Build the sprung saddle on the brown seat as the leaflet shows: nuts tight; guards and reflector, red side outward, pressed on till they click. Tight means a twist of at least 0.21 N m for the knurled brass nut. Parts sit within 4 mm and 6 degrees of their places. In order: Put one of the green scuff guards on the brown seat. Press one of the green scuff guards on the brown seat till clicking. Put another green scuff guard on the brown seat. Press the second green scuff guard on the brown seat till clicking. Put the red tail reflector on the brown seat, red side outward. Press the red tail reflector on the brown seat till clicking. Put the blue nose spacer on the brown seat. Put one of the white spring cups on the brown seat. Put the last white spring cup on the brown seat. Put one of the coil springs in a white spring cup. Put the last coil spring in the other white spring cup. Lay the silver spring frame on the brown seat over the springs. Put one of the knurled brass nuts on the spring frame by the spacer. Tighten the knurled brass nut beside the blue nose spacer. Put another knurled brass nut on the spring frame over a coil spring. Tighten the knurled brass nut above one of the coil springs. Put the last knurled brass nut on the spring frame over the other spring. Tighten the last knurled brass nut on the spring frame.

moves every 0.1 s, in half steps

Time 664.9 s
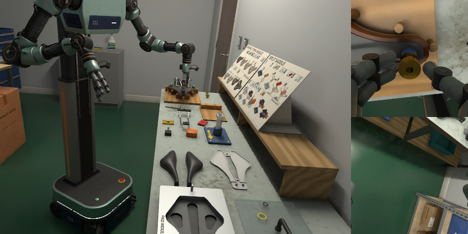C522 R431588508543583464535448422126t500425646i512574647m488574647e330561541 L525612666500600500482500402031t500524646i512477647m488476647e458554708

L493504497
L494504499t500494500i500506500m500505500
Lt500500499i500506500m500505500
Lt500501500i500503500m500501500
L497500502500508500500t500488496i500508497m500508497
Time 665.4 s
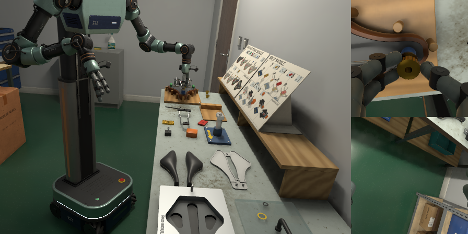C522 R431588508543583464535448422126t500425646i512574647m488574647e330561541 L525613666500600500481500402022t500521646i512483647m488481647e457555708

L497498499500544500500t500477491i500515494m500515494
L497498499500584500500t500470485i500521490m500521491
L498498501500606500500
L498498501500610500500m500521491
L498498501500610500500i500521491
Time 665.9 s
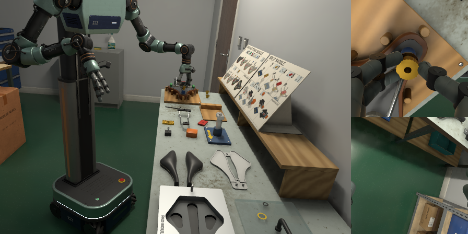C522 R431588508543583464535448422126t500425646i512574647m488574647e330561541 L524613665500600500416500446018t500518645i512484646m488482646e457555708

L498498501500610500500
L500498500500608500500
L500498500500610500500
L500498500500610500500
L498498501500610500500
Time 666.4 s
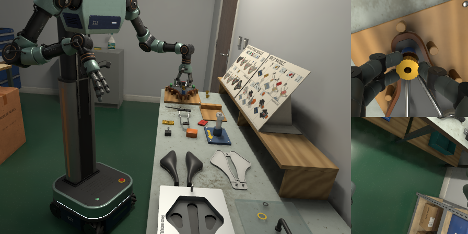C522 R431588508543583464535448422126t500425646i512574647m488574647e330561541 L524613666500600500409500542018t500518645i512484646m488482646e457555708

L499498498500608500500
L499498498501608502500
L499498498501610502500
L497498499500610500500
L496498498500610500500
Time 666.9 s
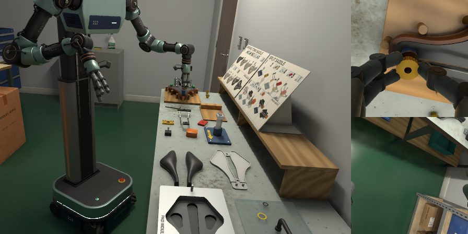C522 R431588508543583464535448422126t500425646i512574647m488574647e330561541 L524613666500600500486500599017t500518645i512484646m488483646e457555708

L498498497500602500500
L498498497500566500500
hold
L498498497500506500500
hold
